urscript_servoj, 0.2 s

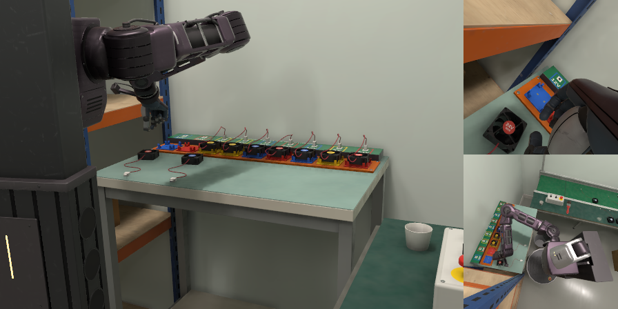R joints 99 32 -116 126 44 -72 109, 454 -38 85, 0 7 -100, 100 -1 0, 9, tips 15 24 91, 15 55 92, 5 37 62, -8 34 55, -18 33 50. Torso joints 620. Base. Camera -884 -584 379, 94 22 -25, 22 -98 -3
servoj([1.7290, 0.5584, -2.0290, 2.2062, 0.7683, -1.2622, 1.9086])
rq_move(227)
set_thumb([0.015, 0.024, 0.091])
set_index([0.015, 0.055, 0.092])
set_middle([0.005, 0.037, 0.062])
set_ring([-0.008, 0.034, 0.055])
set_little([-0.018, 0.033, 0.050])
set_torso([0.620])
set_base([0.000, 0.000, 0.0000])

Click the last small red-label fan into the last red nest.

servoj([1.7442, 0.5056, -2.0818, 2.2224, 0.7469, -1.2612, 1.9926])
rq_move(226)
set_index([0.014, 0.055, 0.092])
set_ring([-0.008, 0.034, 0.054])
set_little([-0.017, 0.033, 0.050])
set_base([0.000, 0.000, 0.0003])
